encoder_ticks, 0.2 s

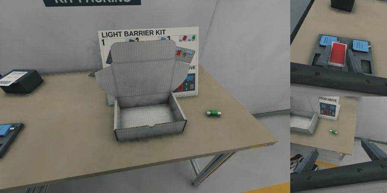R joints -15 70 68 134 -74 93 -7, 318 -330 271, 66 34 -67, 61 -76 21, 110. L joints -33 19 86 121 -109 79 -34, 185 601 78, 75 30 -58, 29 -95 -11, 39. Torso joints 365. Base. Head 10 42. Camera 122 14 394, 73 13 -67, 17 -98 0
1877,2846,2822,3578,1202,3101,1963,110,1675,2263,3028,3422,810,2951,1664,39,365,0,0,2048,2162,2526

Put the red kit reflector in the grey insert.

1877,2845,2822,3578,1202,3101,1963,110,1679,2231,3013,3408,800,2928,1627,29,365,0,0,2048,2161,2526
